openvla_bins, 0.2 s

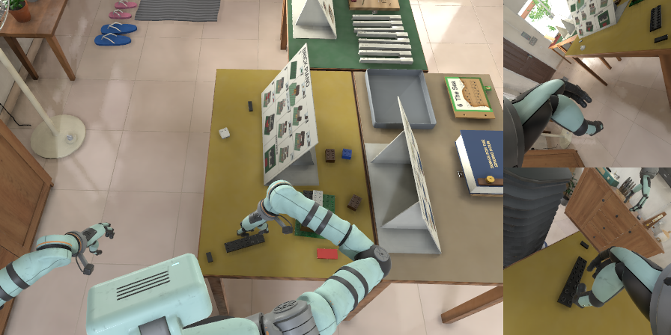R 8 206 1227, 10 58 81, -99 16 1, 17, tips 14 19 90, 14 59 92, 5 37 62. L -420 217 1148, 0 52 86, -38 79 -48, 39, tips 12 -13 104, 18 -65 105, 3 -65 105. Base. Camera 2014, 0 -52 -86

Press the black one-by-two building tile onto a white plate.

86 144 126 126 120 118 54 128 128 128 128 128 128 128 128 128 128 128 128 128 128 128 124 128 128 128 128 128 128 128 128 128 128 128 128
